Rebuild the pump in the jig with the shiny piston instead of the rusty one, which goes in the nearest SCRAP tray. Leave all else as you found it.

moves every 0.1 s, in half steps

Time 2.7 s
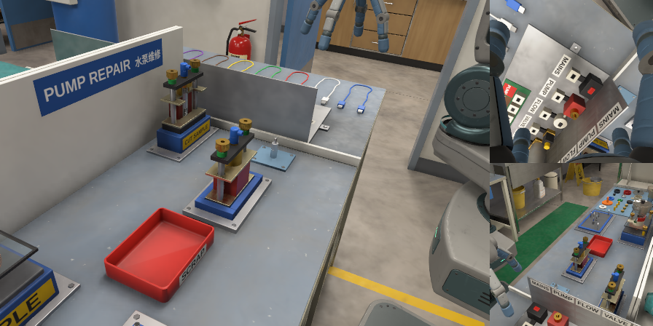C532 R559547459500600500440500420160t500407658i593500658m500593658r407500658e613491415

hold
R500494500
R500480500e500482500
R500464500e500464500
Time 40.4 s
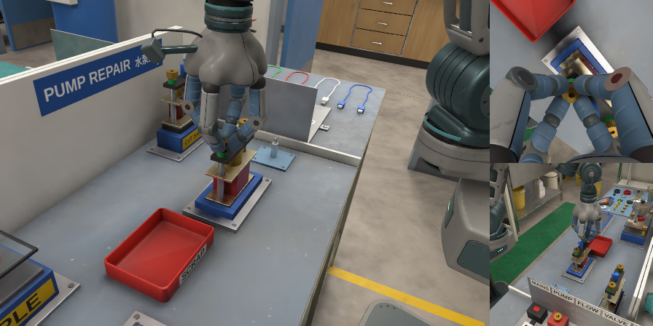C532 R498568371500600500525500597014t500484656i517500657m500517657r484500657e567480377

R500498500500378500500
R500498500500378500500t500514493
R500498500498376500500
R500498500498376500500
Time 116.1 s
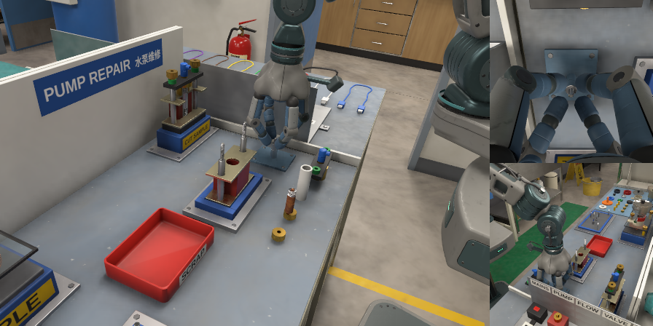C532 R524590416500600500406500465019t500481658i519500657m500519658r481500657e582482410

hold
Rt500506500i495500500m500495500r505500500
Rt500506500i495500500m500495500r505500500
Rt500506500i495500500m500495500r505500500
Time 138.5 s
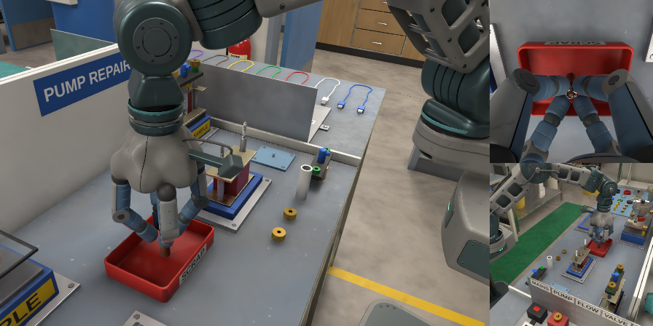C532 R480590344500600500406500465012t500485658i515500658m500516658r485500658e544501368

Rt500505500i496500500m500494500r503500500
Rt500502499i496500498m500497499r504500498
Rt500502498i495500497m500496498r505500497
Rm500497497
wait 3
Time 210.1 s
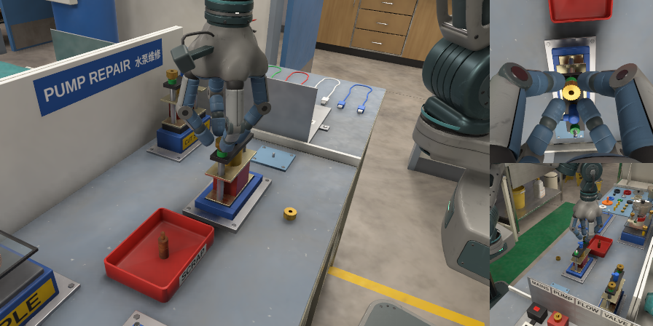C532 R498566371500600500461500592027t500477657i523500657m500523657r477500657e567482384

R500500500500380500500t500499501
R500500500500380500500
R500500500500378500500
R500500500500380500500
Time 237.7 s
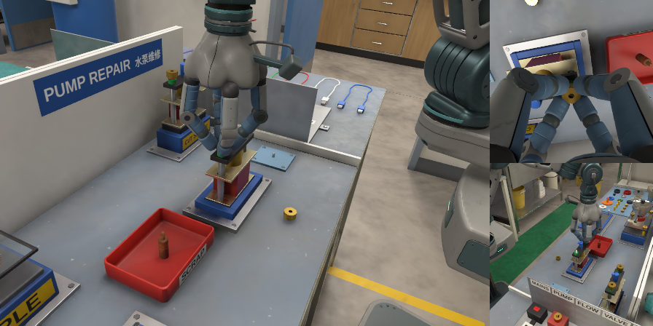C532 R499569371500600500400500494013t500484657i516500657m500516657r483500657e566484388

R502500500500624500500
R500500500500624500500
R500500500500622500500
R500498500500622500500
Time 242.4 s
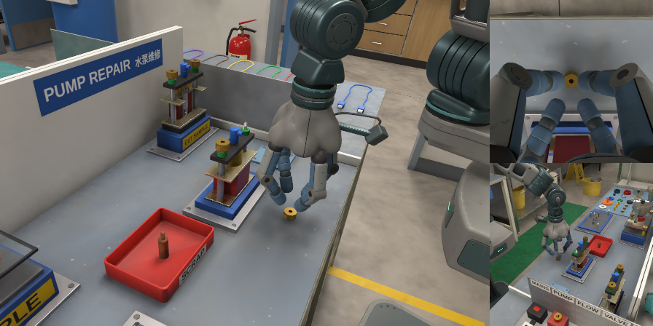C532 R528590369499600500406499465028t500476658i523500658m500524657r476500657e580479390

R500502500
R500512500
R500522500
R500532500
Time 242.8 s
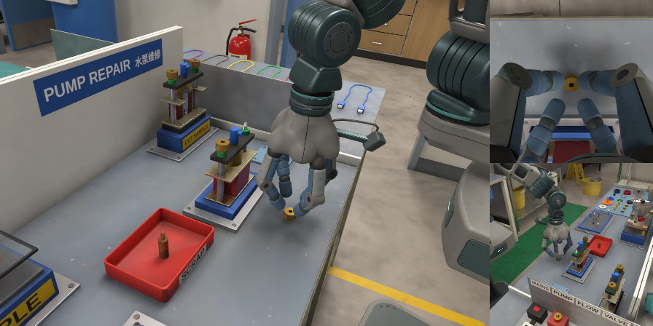C532 R528594369500600500406500465028t500476658i523500658m500524657r476500657e579480390

R500534500
R500528500
R500518500
R500508500
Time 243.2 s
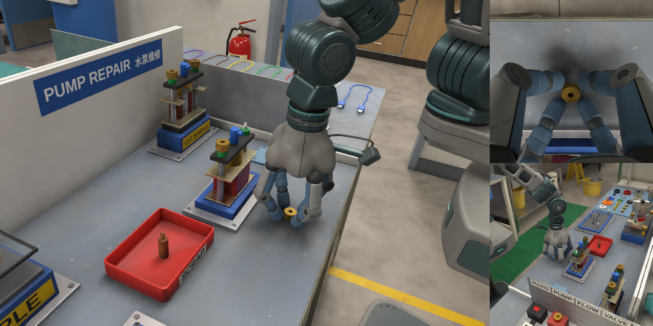C532 R528599369500600500406500465028t500476658i523500658m500524657r476500657e575482388

hold
hold
Rt500505500i494500500m500495500r505500500
hold
Rt500505500i494500500m500495500r505500500
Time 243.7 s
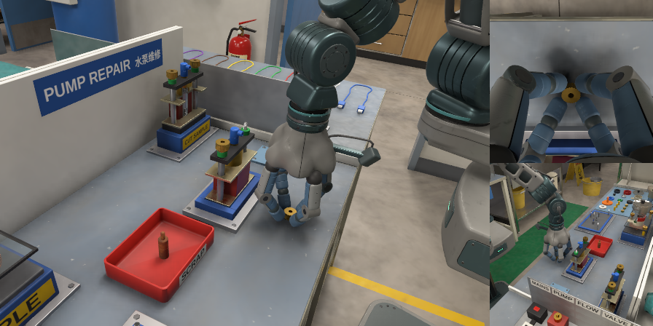C532 R528599369500600500406500465020t500481658i519500658m500520657r480500657e575482388

Rt500505500i494500500m500495500r505500500
Rt500505500i497500500m500495500r505500500
Rt500503498i495500497m500496498r504500498
Rt500509495i486500492m500487493r513500493
R500502500t500514491i477500486m500479487r521500487
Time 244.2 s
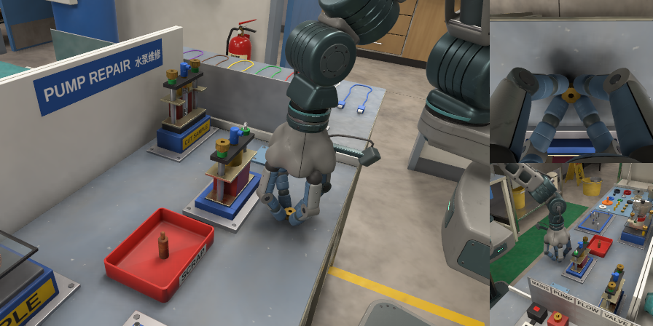C532 R528599369500600500406500465015t500483657i516500658m500517658r482500658e575482388

R500498500t500516492i476500486m500477486r524500486
R500486500500496500500t500515492
R500470502500486500500
R500444502500458500500
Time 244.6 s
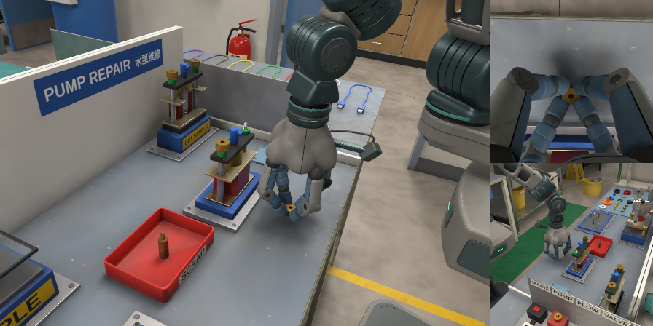C532 R528596369500600500408500461013t500484657i516500657m500516657r483500657e577481389

R497422503500426500500
R494406507500402500500
R489400512500392498500
R478400521500388498500
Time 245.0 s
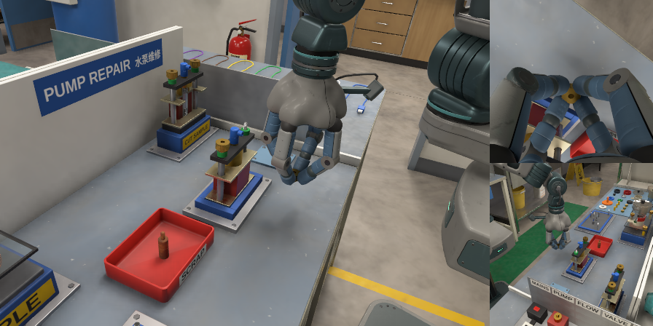C532 R527577371500600500450500413013t500484657i516500657m500516657r483500657e586478394

R468410531500388500500
R453434548500386500500
R442458558500386500500
R439482561500388500500
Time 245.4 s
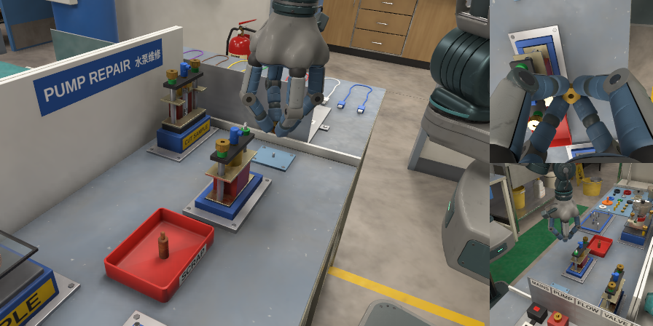C532 R518563380500600499530499405013t500484657i516500657m500516657r483500657e585478397

R445496556500388500500
R455500547502388500500
R465502533501390502500
R481508518500412502500
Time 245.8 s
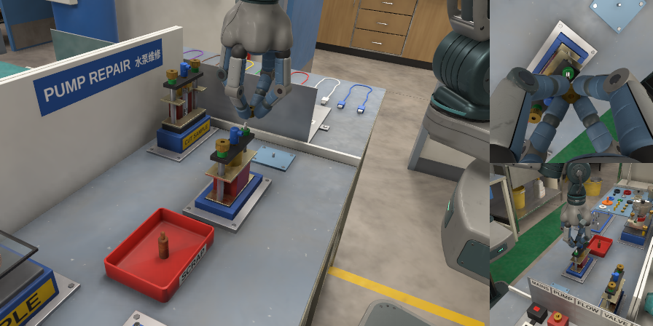C532 R508562389501600500590499457013t500484657i516500657m500516657r483500657e578482399

R494512507500438502500
R500510500500466502500
hold
hold
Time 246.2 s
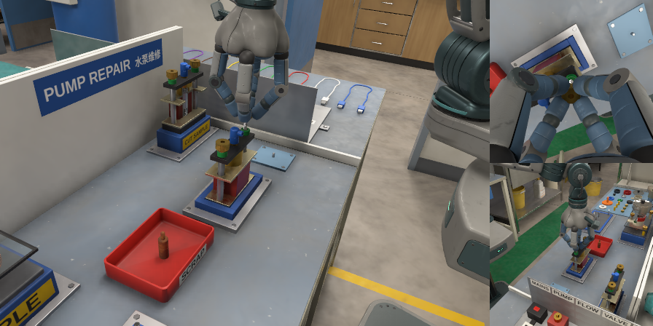C532 R507564390500600499599500485013t500484657i516500657m500516657r483500657e577482400

hold
R500500500
R500502500
R502510500
R502518500
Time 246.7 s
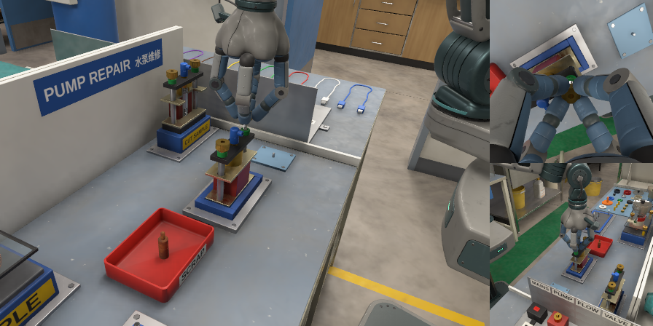C532 R507565390500600499599500484013t500484657i516500657m500516657r483500657e577482400

R500518500
R500514500
R500508498
hold
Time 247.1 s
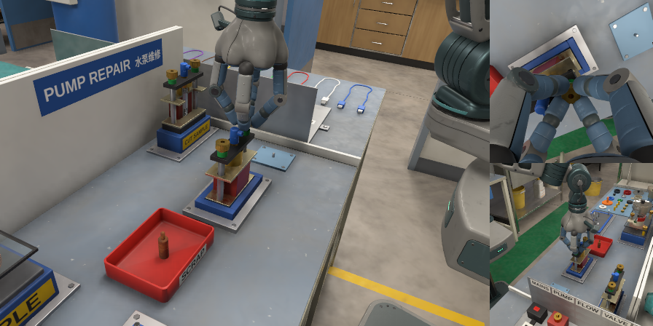C532 R507568390500600499599500484013t500484657i516500657m500516657r483500657e576483400

hold
R500500500500546500500
R500500498500594500500
R500500498500614498500
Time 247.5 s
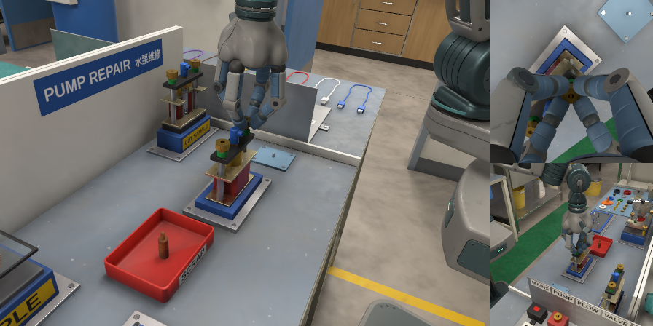C532 R507568390500600500583500444013t500484657i516500657m500516657r483500657e576482399

R500500498500614498500
R500500500500616500500e500500500
R500500500500616500500
R500500500500616500500
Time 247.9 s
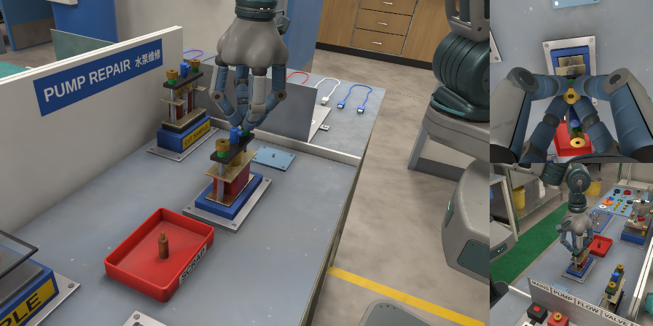C532 R507568390500600500514500401013t500484657i516500657m500516657r483500657e576482399

R500500500500616498500
R500500500500616500500
R500500500500616500500
R500500500500616500500
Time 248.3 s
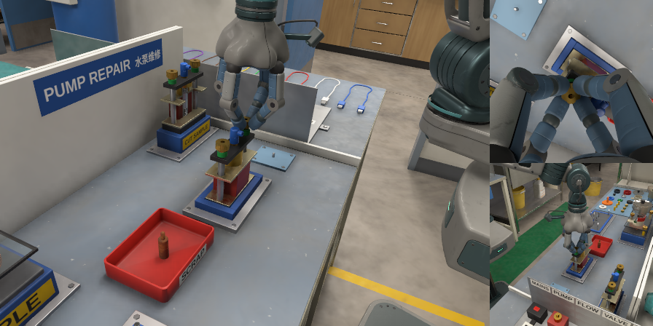C532 R507568390499600500435499424013t500484657i516500657m500516657r483500657e576481397

R500500500500614498500
R500500500500614498500
R500500500500616500500
R500500500500616500500
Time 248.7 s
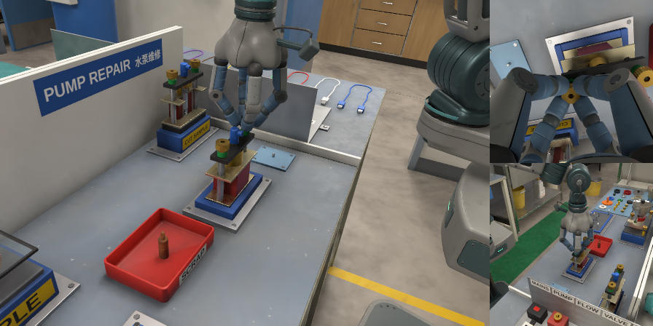C532 R507568390500600500400500499013t500484657i516500657m500516657r483500657e576480395

R500500500500616500500
R500500500500616500500e499498496
R502500500500616500500
R502500500500616500500
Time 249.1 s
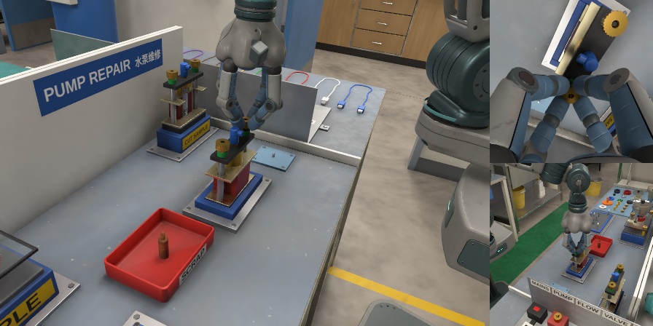C532 R507568390500600500433500574013t500484657i516500657m500516657r483500657e576480394

R502500500500616500500
R502500500500616500500t500514493m500477486r523500486
R502500500500616500500
R502500500500616498500
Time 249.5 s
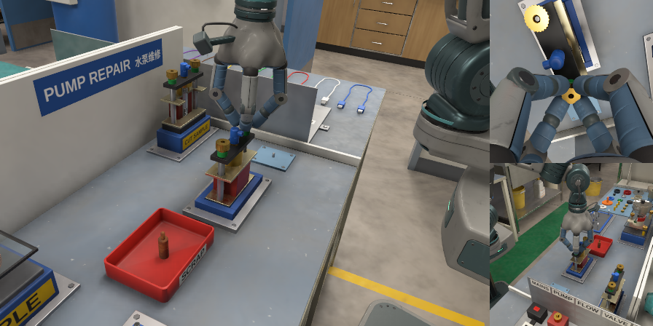C532 R507568390500600500511500599013t500484657i516500657m500516657r483500657e575479391

R500500500500616498500
R500500500500616500500
R502500499500608500500e502498492
R502500499500568500500
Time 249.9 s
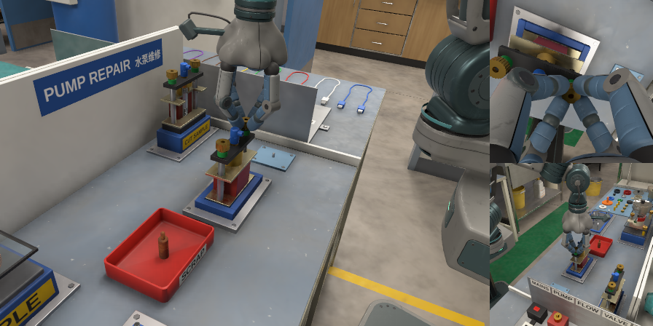C532 R507568390500600500579500562013t500484657i516500657m500516657r483500657e575478388

hold
R500500500500504500500
hold
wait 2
R502500499500498500500t500510495i482500490m501483490r518500490
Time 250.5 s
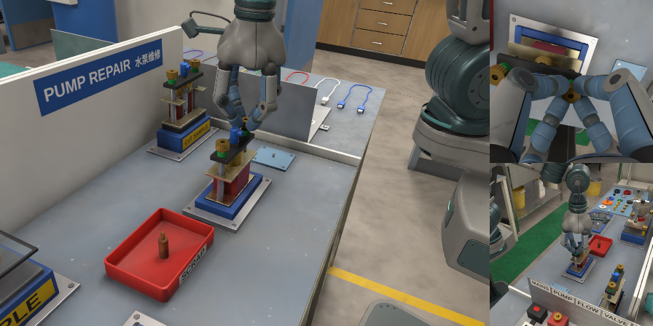C532 R507568390500600500581500558013t500484657i516500657m500516657r483500657e575478388

R502498499500494500500t500504498i494500497m500494497r506500497
R500492498500486500500t500499500i501500500m500501500r499500500
R500488500500472500500t500497500i503500500m500503500r497500500
R500488500500436500500t500495500i504500500m500504500r495500500
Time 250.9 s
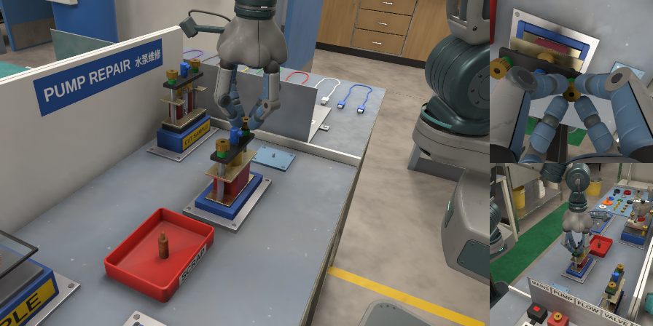C532 R507567390500600500574500567018t500482657i519500658m500519657r481500657e576478389

R500494500500400500500t500495500i505500499m500505500r495500500
R500500500500382500500
R500500502500380500500m500502500
R500500500500380500500i501500500
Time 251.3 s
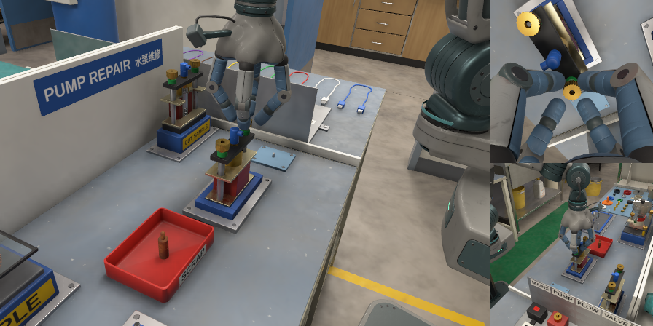C532 R507566390500600500505500600027t500477657i523500657m500523657r477500657e576479391

R500500500500380500500
R500500500498380500500
R500500500498380500500
R500500500500380500500
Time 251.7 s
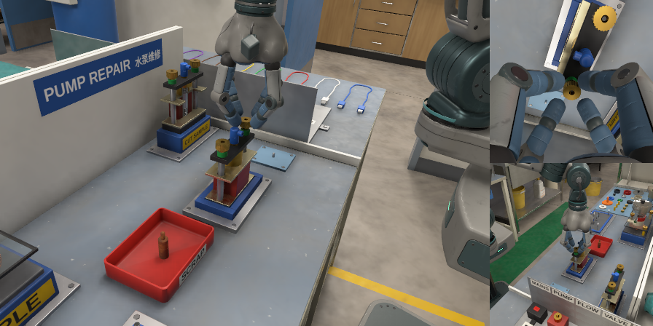C532 R507566390500600500426500567027t500477657i524500657m500523657r477500657e576479394

R500500500500380500500
R500500500500380500500
R500500502500380500500
R500500500500380500500
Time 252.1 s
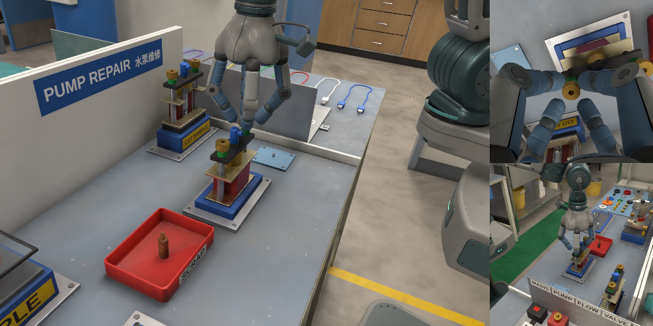C532 R507566390500600500401500486027t500477657i524500657m500523657r477500657e576480395

R500500500500380500500
R500500500500380500500
R500500500500380500500
R502500500500380500500
